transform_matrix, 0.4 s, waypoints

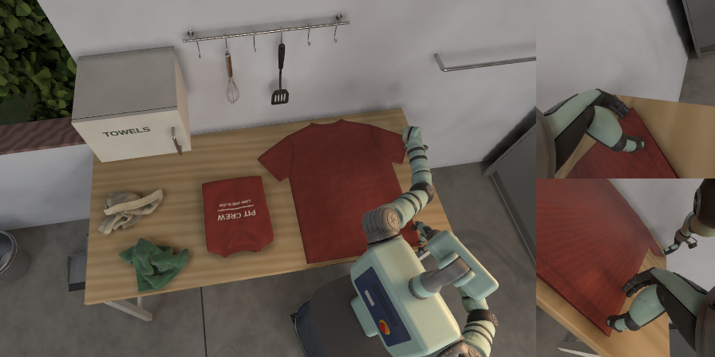R 331 205 827, 0 0 -100, 23 97 0, 46, tips 13 10 104, 18 68 105, 4 69 105. L 549 629 825, -1 0 -100, -71 -70 1, 46, tips 13 -10 105, 18 -68 105, 4 -68 105. Base. Camera -452 -32 2335, 18 43 -89, 92 -38 0
right matrix: -0.973 0.232 -0.002 0.331 0.232 0.973 -0.004 0.205 0.001 -0.004 -1.000 0.827; gripper: 0.046; thumb: 0.013 0.010 0.104; index: 0.018 0.068 0.105; middle: 0.004 0.069 0.105
left matrix: 0.701 -0.713 -0.007 0.549 -0.713 -0.701 -0.003 0.629 -0.003 0.007 -1.000 0.825; gripper: 0.046; thumb: 0.013 -0.010 0.105; index: 0.018 -0.068 0.105; middle: 0.004 -0.068 0.105
base: 0.000 0.000 0.000

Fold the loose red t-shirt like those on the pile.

right matrix: -0.973 0.232 -0.001 0.331 0.232 0.973 -0.004 0.205 0.000 -0.004 -1.000 0.816; middle: 0.004 0.068 0.105
left matrix: 0.701 -0.713 -0.006 0.549 -0.713 -0.701 -0.003 0.630 -0.002 0.006 -1.000 0.814
